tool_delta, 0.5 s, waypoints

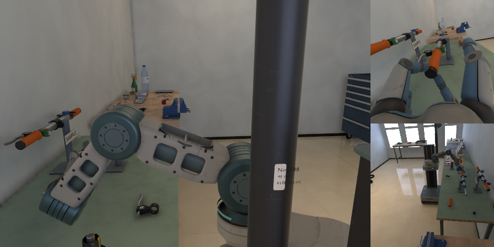R -341 365 860, -24 13 96, 54 84 3, 24, tips 0 -24 157, 98 0 156, 0 19 156, -97 0 156. Base. Camera 496, -1 26 97, 100 2 0

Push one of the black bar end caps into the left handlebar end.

R502500504501501500485t500522488i499500500m500468478r499500500 B500500500
